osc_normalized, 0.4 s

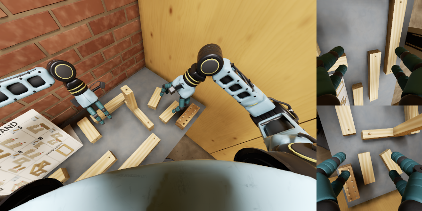R 376 -99 1048, 5 40 -92, 86 45 24, 74, tips 19 -46 131, 19 44 131, -19 45 132, -19 -44 131. L 379 220 993, -29 -21 -93, -74 -57 36, 84, tips 19 50 131, 19 -50 131, -19 -49 131, -19 50 131. Base. Camera 119 -9 1450, 51 -7 -86, -13 -99 0

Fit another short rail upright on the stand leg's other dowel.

[0.383, 0.110, -0.389, -0.335, -0.174, 0.214, -0.43, 0.000, -0.022, 0.001, 0.000, 0.038, 0.001, 0.000, 0.035, 0.001, 0.000, -0.036, 0.001, 0.002, 0.000, -0.001, 0.000, 0.000, 0.000, -0.50, 0.000, 0.000, 0.000, 0.000, 0.000, 0.000, 0.000, 0.000, 0.000, 0.000, 0.000, 0.000, 0.000, 0.000, 0.000]
